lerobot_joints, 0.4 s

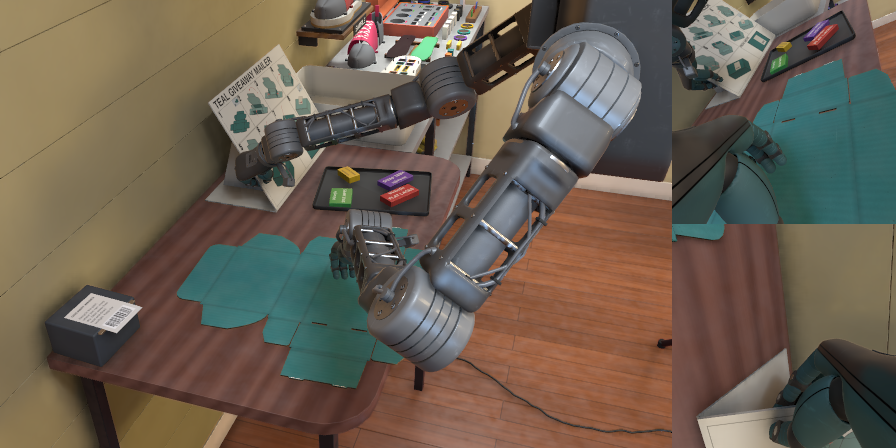R joints 44 9 -45 43 -12 -56 11, 706 -268 914, 5 -70 -71, 96 23 -16, 1, tips 15 37 124, 21 52 124, 4 54 125, -13 57 122. L joints 32 41 -77 108 31 -42 17, 382 36 894, 0 -1 -100, -56 83 -1, 78, tips 15 0 124, 21 -93 125, 4 -93 125, -12 -94 122. Torso joints 611. Base. Camera 71 1099 1741, 26 -80 -54, -95 -30 -2
{"right_j1.pos": 44.5, "right_j2.pos": 8.7, "right_j3.pos": -45.4, "right_j4.pos": 42.6, "right_j5.pos": -12.4, "right_j6.pos": -55.8, "right_j7.pos": 11.2, "right_grip.pos": 1, "right_thumb_x.pos": 14.7, "right_thumb_y.pos": 37.0, "right_thumb_z.pos": 124.1, "right_index_x.pos": 20.8, "right_index_y.pos": 52.3, "right_index_z.pos": 124.5, "right_middle_x.pos": 4.0, "right_middle_y.pos": 54.0, "right_middle_z.pos": 125.2, "right_ring_x.pos": -13.0, "right_ring_y.pos": 56.5, "right_ring_z.pos": 122.0, "left_j1.pos": 31.8, "left_j2.pos": 41.0, "left_j3.pos": -77.0, "left_j4.pos": 108.0, "left_j5.pos": 30.7, "left_j6.pos": -41.6, "left_j7.pos": 16.7, "left_grip.pos": 81, "left_thumb_x.pos": 15.1, "left_thumb_y.pos": -0.2, "left_thumb_z.pos": 124.4, "left_index_x.pos": 21.1, "left_index_y.pos": -93.4, "left_index_z.pos": 125.4, "left_middle_x.pos": 4.4, "left_middle_y.pos": -93.1, "left_middle_z.pos": 125.2, "left_ring_x.pos": -12.4, "left_ring_y.pos": -93.8, "left_ring_z.pos": 121.8, "t1.pos": 610.9, "forward.pos": 0.0, "left.pos": 0.0, "turn_left.pos": 0.0}

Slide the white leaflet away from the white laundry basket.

{"right_j1.pos": 44.3, "right_j2.pos": 5.8, "right_j3.pos": -46.2, "right_j4.pos": 42.6, "right_j5.pos": -14.2, "right_j6.pos": -58.0, "right_j7.pos": 13.2, "right_grip.pos": 0, "right_thumb_x.pos": 15.8, "right_thumb_y.pos": 47.1, "right_thumb_z.pos": 120.9, "right_index_x.pos": 20.7, "right_index_y.pos": 47.7, "right_index_z.pos": 122.6, "right_middle_x.pos": 4.0, "right_middle_y.pos": 50.6, "right_middle_z.pos": 123.6, "right_ring_x.pos": -12.3, "right_ring_y.pos": 53.6, "right_ring_z.pos": 121.0, "left_j1.pos": 31.8, "left_j2.pos": 41.0, "left_j3.pos": -77.0, "left_j4.pos": 108.0, "left_j5.pos": 30.7, "left_j6.pos": -41.5, "left_j7.pos": 16.7, "left_grip.pos": 81, "left_thumb_x.pos": 15.2, "left_thumb_y.pos": -0.1, "left_thumb_z.pos": 124.3, "left_index_x.pos": 21.1, "left_index_y.pos": -93.5, "left_index_z.pos": 125.4, "left_middle_x.pos": 4.4, "left_middle_y.pos": -93.1, "left_middle_z.pos": 125.3, "left_ring_x.pos": -12.5, "left_ring_y.pos": -93.6, "left_ring_z.pos": 121.8, "t1.pos": 610.9, "forward.pos": 0.0, "left.pos": -0.1, "turn_left.pos": 0.0}
